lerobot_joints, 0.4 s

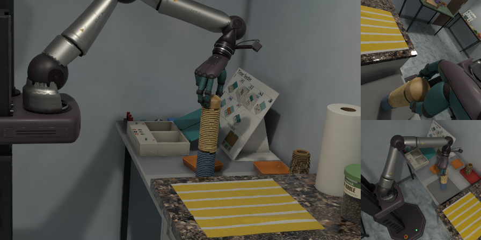R joints -21 45 -39 70 -3 96 128, 537 -91 323, 0 -1 -100, -78 -62 0, 48, tips 15 15 124, 24 78 126, 6 78 126, -10 43 56, -22 42 51. Torso joints 724. Base. Camera -31 -1716 788, 27 92 -30, 96 -26 8
{"j1.pos": -21.1, "j2.pos": 44.9, "j3.pos": -38.7, "j4.pos": 70.1, "j5.pos": -2.9, "j6.pos": 95.9, "j7.pos": 128.0, "grip.pos": 50, "thumb_x.pos": 14.6, "thumb_y.pos": 15.0, "thumb_z.pos": 124.3, "index_x.pos": 23.6, "index_y.pos": 77.5, "index_z.pos": 125.6, "middle_x.pos": 5.6, "middle_y.pos": 77.8, "middle_z.pos": 125.7, "ring_x.pos": -10.1, "ring_y.pos": 42.6, "ring_z.pos": 56.0, "little_x.pos": -21.9, "little_y.pos": 41.9, "little_z.pos": 51.0, "t1.pos": 724.3, "forward.pos": 0.0, "left.pos": 0.0, "turn_left.pos": 0.0}

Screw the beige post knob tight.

{"j1.pos": -14.9, "j2.pos": 50.4, "j3.pos": -40.4, "j4.pos": 61.1, "j5.pos": 9.8, "j6.pos": 109.0, "j7.pos": 145.0, "grip.pos": 37, "thumb_x.pos": 14.6, "thumb_y.pos": 15.5, "thumb_z.pos": 124.3, "index_x.pos": 23.7, "index_y.pos": 77.7, "index_z.pos": 125.6, "middle_x.pos": 5.7, "middle_y.pos": 77.9, "middle_z.pos": 125.7, "ring_x.pos": -10.3, "ring_y.pos": 42.9, "ring_z.pos": 55.7, "little_x.pos": -21.4, "little_y.pos": 41.5, "little_z.pos": 51.4, "t1.pos": 724.5, "forward.pos": -0.1, "left.pos": 0.1, "turn_left.pos": 0.0}
